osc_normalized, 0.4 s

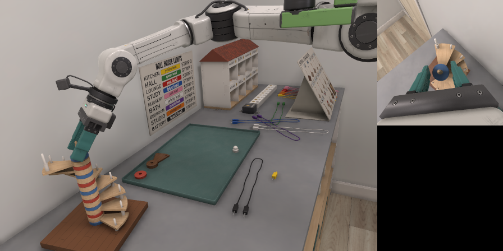R 903 321 232, 31 52 -80, 86 -51 0, 52. Base. Camera 351 672 509, 51 -77 -38, -85 -51 -10

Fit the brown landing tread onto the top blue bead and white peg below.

[-0.061, -0.197, 0.168, -0.025, 0.017, -0.082, -0.11, 0.000, 0.000, 0.000]
